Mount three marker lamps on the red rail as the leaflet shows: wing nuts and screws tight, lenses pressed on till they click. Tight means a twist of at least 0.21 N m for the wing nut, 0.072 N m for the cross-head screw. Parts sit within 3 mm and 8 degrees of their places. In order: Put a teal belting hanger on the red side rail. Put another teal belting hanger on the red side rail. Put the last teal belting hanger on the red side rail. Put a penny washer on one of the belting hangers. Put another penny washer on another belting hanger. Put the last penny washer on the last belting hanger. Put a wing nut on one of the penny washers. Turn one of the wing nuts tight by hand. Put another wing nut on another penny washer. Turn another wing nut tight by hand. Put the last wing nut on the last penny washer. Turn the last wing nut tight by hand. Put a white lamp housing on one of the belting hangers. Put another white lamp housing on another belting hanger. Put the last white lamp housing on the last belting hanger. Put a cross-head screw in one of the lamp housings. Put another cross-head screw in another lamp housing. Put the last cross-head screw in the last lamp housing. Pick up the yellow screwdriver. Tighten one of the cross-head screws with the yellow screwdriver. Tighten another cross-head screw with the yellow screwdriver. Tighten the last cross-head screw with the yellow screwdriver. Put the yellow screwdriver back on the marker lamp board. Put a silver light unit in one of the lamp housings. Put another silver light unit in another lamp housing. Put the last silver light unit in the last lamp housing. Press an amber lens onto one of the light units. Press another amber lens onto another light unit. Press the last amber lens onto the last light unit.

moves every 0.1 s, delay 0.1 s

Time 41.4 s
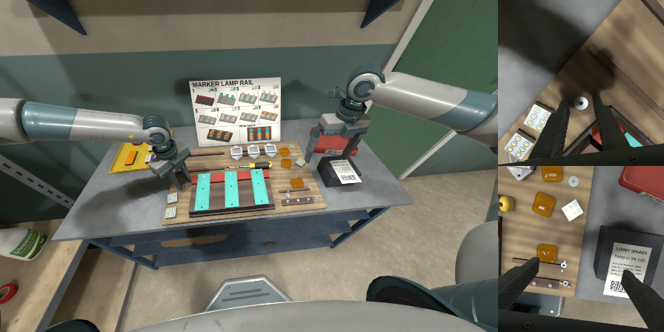C548 R568610355500600500599500511128e641551311 L433640348500600500554500584037e366539308

L499503499
L500501499
hold
L500501499500500500481
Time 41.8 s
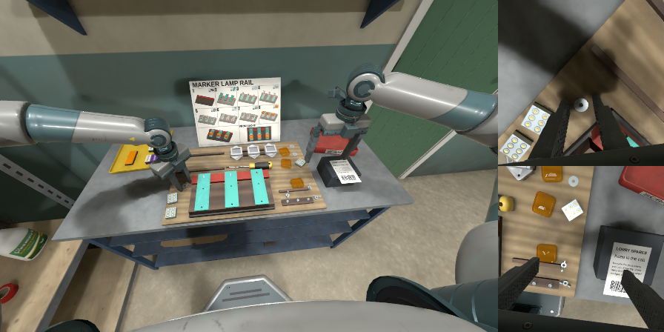C548 R568610356500600500599500511128e641551311 L433641348500600500553500585037e366540308

hold
hold
hold
hold
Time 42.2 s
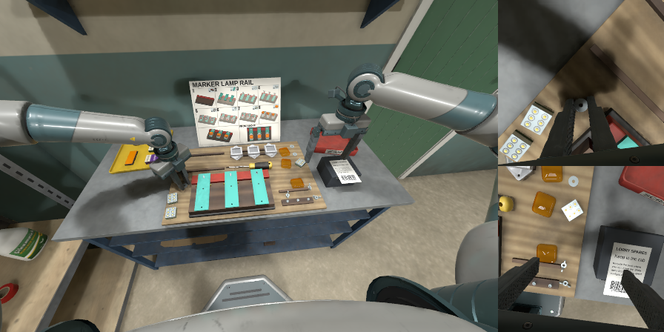C548 R568610356500600500599500511128e641551311 L433641348500600500553500585020e366540308

hold
L499484499e500488498
L501466499
L510450501
L523448501
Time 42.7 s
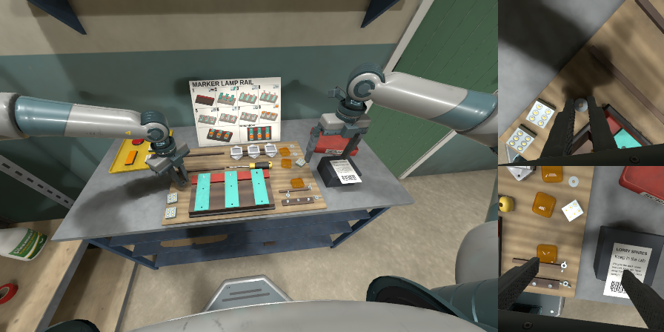C548 R569610355500600500599500511128e641551311 L435632348500600500553500585020e367533307

L540463504e530478520
L552483505e541487530
L548503505
L534514503
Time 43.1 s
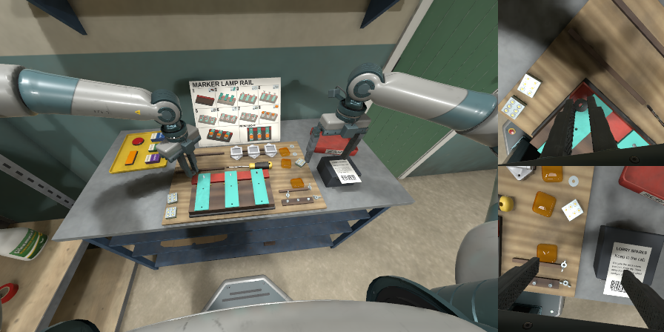C548 R568610356500600500599500511128e640551311 L450623350500600500553500585020e378527315

L516513501
hold
L500501499
hold
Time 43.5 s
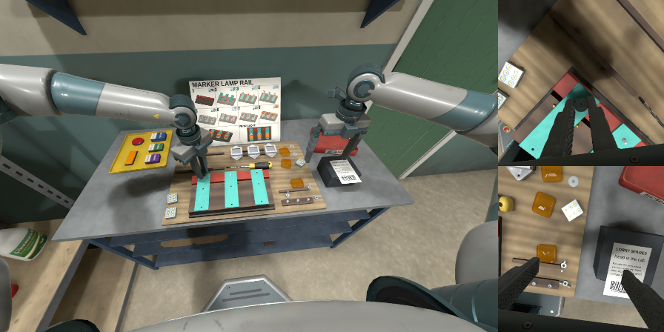C548 R568610355500600500599500511128e641551311 L455627351500600500553500585020e382530318

hold
hold
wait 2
L500500499
L500501499
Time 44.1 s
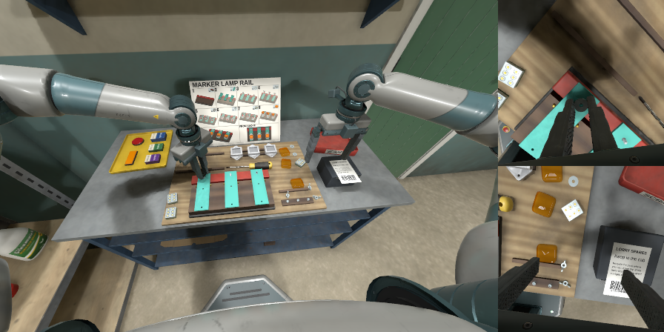C548 R568610355500600500599500511128e641551311 L455627351500600500553500585020e382530318

L500503499
L499504499
L499505499
L499505499
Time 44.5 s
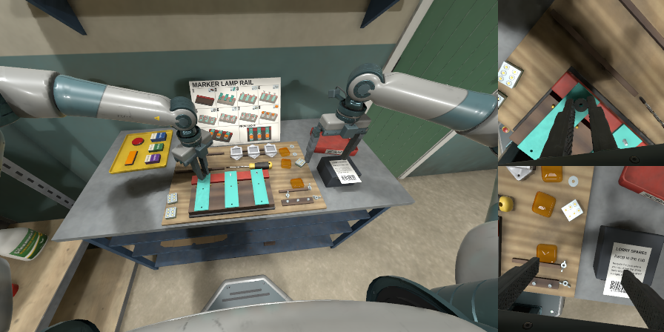C548 R568610355500600500599500511128e641551311 L455628351500600500553500585020e382531318

L499504499
L500505499
L500504499
L500503499
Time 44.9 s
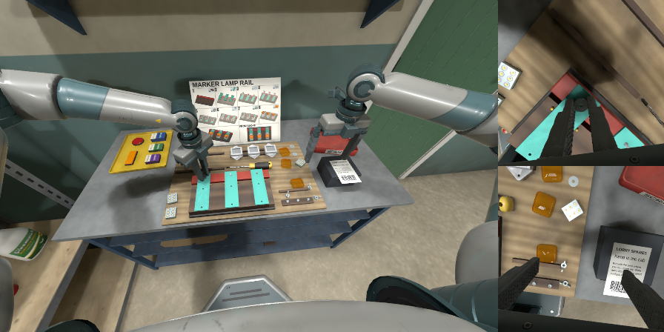C548 R568610355500600500599500511128e641551311 L455630351500600500553500585020e382532319

hold
hold
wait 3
R496504511500501500489 L499500499500500500513
R492509524500501500471 L499497499
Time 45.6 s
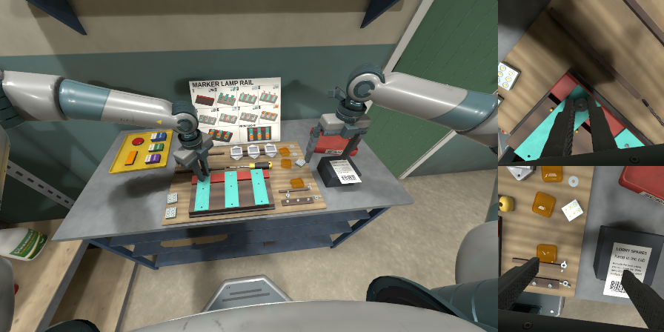C548 R568610355500600500599500511128e641551311 L455631351500600500553500585020e382532319

R488515538500502500500 L499484499
R485518545500502500483 L499467500
R484519549501502500500 L499450499e497471490
R484520550501502500482 L495443497e494467486
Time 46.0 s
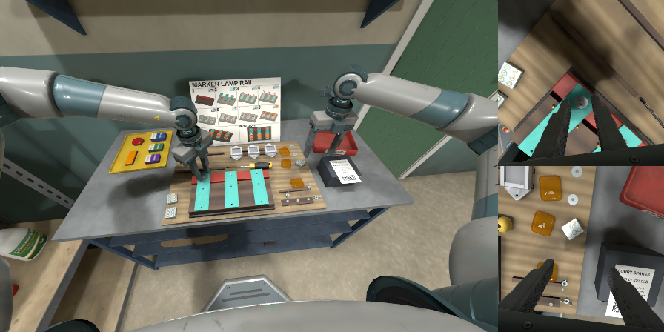C548 R565615367500600499600501509082e634554318 L455626351500600500553500585033e382530318

R484520551501503499500 L480449494
R484520552501503499482 L463462491
R483520552e459509528 L448479488
R484520551502502500488e459509526 L441491485
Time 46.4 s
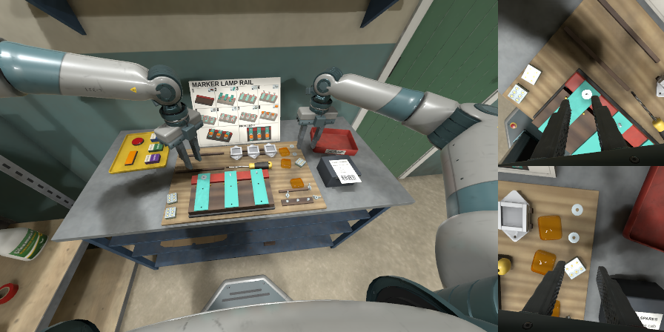C548 R559623386500600499600500505046e621558329 L448608350500600500553500585033e375519310

R486522545502502500500e462507522 L438498484
R489524537502502500500e466510518 L438499484
R493526524 L438499485
R497525512 L437499484e464512455
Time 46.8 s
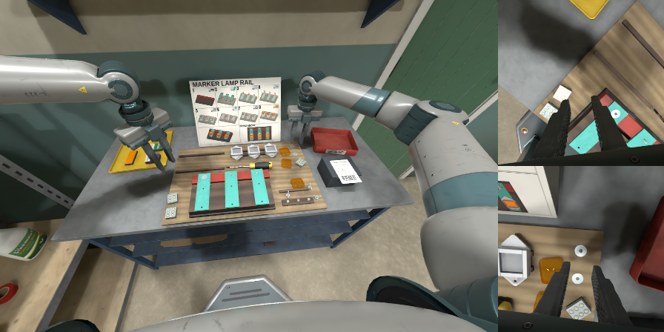C548 R554631403500600499600500503034e608560337 L427605344501600500553499585033e359521295

R500517504 L438499484e468513456
L440501485e472512457
R500501500501501500500 L452508488
L465515491
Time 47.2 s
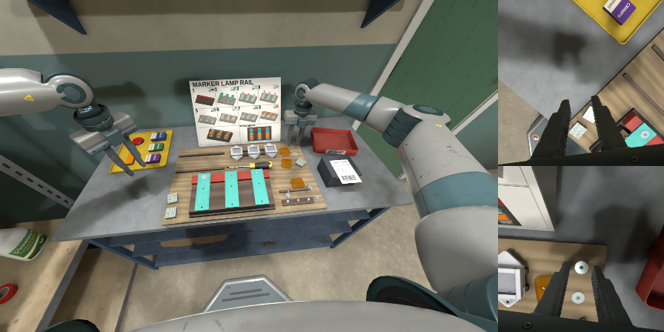C548 R553638407500600500600500503034e605564339 L402606339501600500553499585033e344528274

L482513495
L493507498
hold
hold
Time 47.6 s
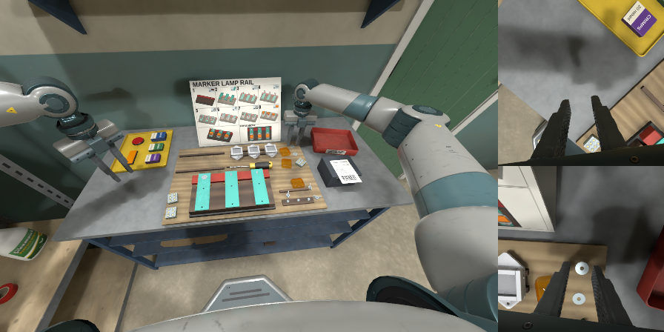C548 R553638407500600500600500502034e605564339 L395610337501600500553500585033e342530271

hold
hold
hold
R502499499 L502499499
hold
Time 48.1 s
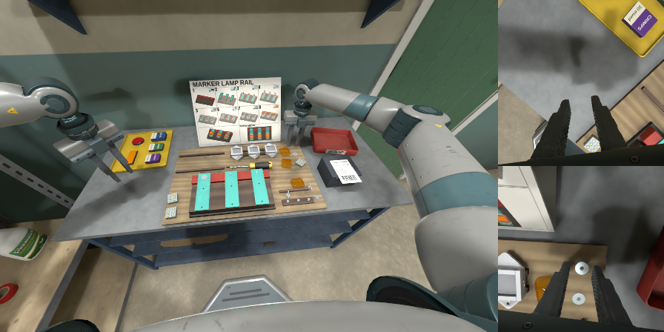C548 R554638407500600500600500502034e605564339 L395610337500600500553500585033e342530271

hold
hold
hold
R501503499500502500500
R500507499500504500500
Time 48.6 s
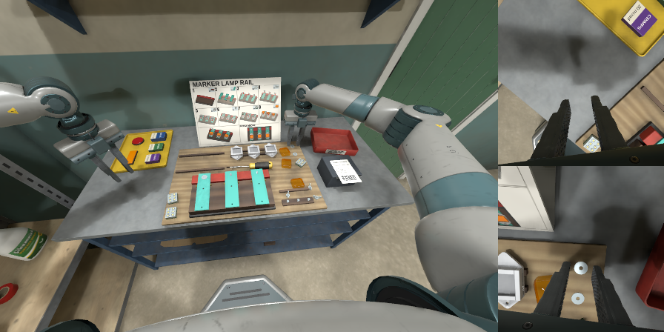C548 R554638407500600500600500502034e605564338 L395610337500600500553500585033e343530271

R500509499
R500508499
hold
hold
